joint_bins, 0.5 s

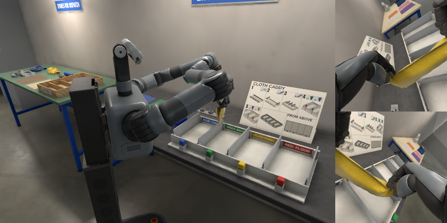R joints 112 35 -86 103 84 -101 125, 543 48 252, 0 -1 -100, 79 -61 0, 0, tips 14 53 117, 24 53 123, 6 62 123, -13 56 121. L joints 64 62 -38 95 84 -75 4, 662 198 255, 0 0 -100, -78 62 0, 0, tips 16 -54 118, 24 -57 124, 6 -59 122, -13 -55 121. Torso joints 602. Base. Camera -24 -902 728, 25 87 -43, 95 -30 -4

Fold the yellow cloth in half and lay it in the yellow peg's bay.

128 128 128 128 128 128 128 0 128 128 128 128 128 128 128 128 128 128 128 128 128 128 128 128 128 128 127 0 128 128 128 128 128 128 128 128 128 128 128 128 128 138 127 85
